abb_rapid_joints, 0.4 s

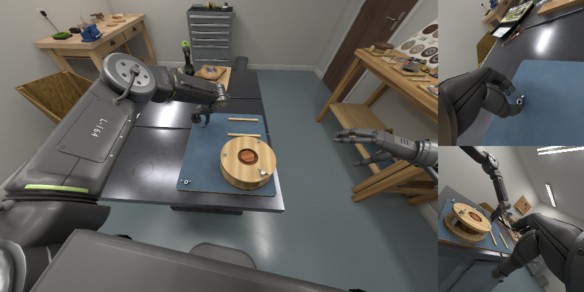R joints 122 93 -128 107 158 -50 -82, 441 -303 181, 24 52 -82, 35 74 58, 81, tips 12 -11 103, 18 89 104, 3 90 106, -11 90 102, -23 87 86. L joints 103 12 -135 66 85 -74 121, 638 186 45, 0 0 -100, -42 -91 0, 27, tips 13 -19 105, 17 -60 105, 3 -59 105, -10 -60 102, -23 -61 92. Torso joints 721. Base. Camera 129 12 516, 62 12 -78, 18 -98 0
T_ROB_R: MoveAbsJ [122.4,92.9,-128.5,107.4,157.9,-50.1,-81.5], vmax, fine, tool0;
T_ROB_R: g_MoveTo 80.6;
T_ROB_R: Set_thumb [12.4,-10.6,102.9];
T_ROB_R: Set_index [17.8,89.1,104.2];
T_ROB_R: Set_middle [3.4,89.8,105.6];
T_ROB_R: Set_ring [-10.8,90.0,102.3];
T_ROB_R: Set_little [-23.3,87.4,86.0];
T_ROB_L: MoveAbsJ [102.8,11.7,-134.7,66.4,85.3,-74.4,121.0], vmax, fine, tool0;
T_ROB_L: g_MoveTo 27.4;
T_ROB_L: Set_thumb [12.7,-19.5,104.7];
T_ROB_L: Set_index [17.4,-59.6,105.3];
T_ROB_L: Set_middle [3.3,-59.3,104.9];
T_ROB_L: Set_ring [-10.2,-59.6,102.0];
T_ROB_L: Set_little [-22.6,-61.4,92.1];
Set_torso [721.2];
Set_base [0.0,0.0,0.0];

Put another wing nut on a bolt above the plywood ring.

T_ROB_R: MoveAbsJ [122.3,92.8,-128.5,107.3,158.0,-50.1,-81.6], vmax, fine, tool0;
T_ROB_R: g_MoveTo 80.1;
T_ROB_R: Set_thumb [12.3,-11.1,103.7];
T_ROB_R: Set_index [17.7,89.0,104.3];
T_ROB_R: Set_middle [3.8,89.8,105.6];
T_ROB_R: Set_ring [-10.8,89.5,101.9];
T_ROB_R: Set_little [-23.2,86.8,86.5];
T_ROB_L: MoveAbsJ [99.5,10.8,-134.9,64.1,83.9,-73.4,121.9], vmax, fine, tool0;
T_ROB_L: g_MoveTo 27.5;
T_ROB_L: Set_thumb [12.8,-19.2,104.7];
T_ROB_L: Set_index [17.4,-58.6,105.3];
T_ROB_L: Set_little [-22.7,-60.8,92.1];
